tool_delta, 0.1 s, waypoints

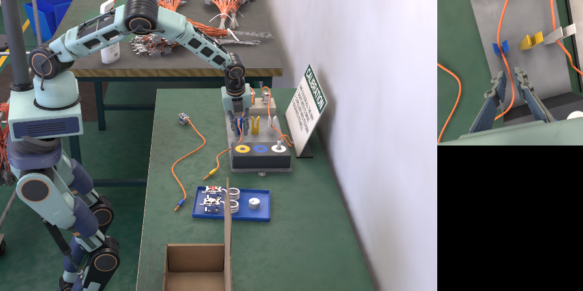R 93 1029 1853, 12 96 26, 99 -14 5, 20. Base. Camera 1887, 1 51 86, 100 -2 0

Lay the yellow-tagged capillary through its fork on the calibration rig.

R500501499500500500480 B500500500
